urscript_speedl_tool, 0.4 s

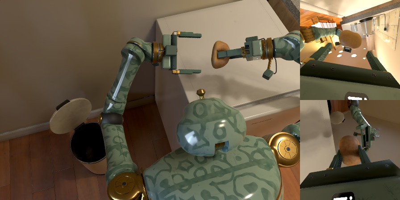R 240 688 517, -92 38 11, -39 -81 -45, 46. L 151 675 516, 100 9 3, 2 -45 89, 108. Camera 1707, -1 89 45, 100 1 0

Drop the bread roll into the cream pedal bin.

speedl(in_tool([0.000, 0.000, -0.001, 0.00, 0.00, 0.00]), a=5) # right
rq_move(151) # right
speedl(in_tool([0.012, 0.002, 0.128, 0.00, 0.00, 0.00]), a=5) # left
rq_move(4) # left
